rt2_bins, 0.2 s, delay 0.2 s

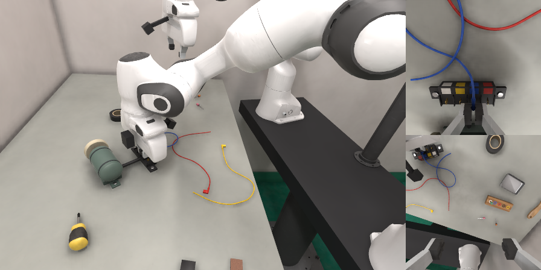R 520 -282 260, 2 3 -100, 24 -97 -3, 80. L 648 -48 38, 0 0 -100, -44 90 0, 4. Camera 633 508 514, -22 -77 -60, -97 22 8

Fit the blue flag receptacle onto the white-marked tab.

0 128 128 128 128 128 128 0 128 128 129 128 128 128 255
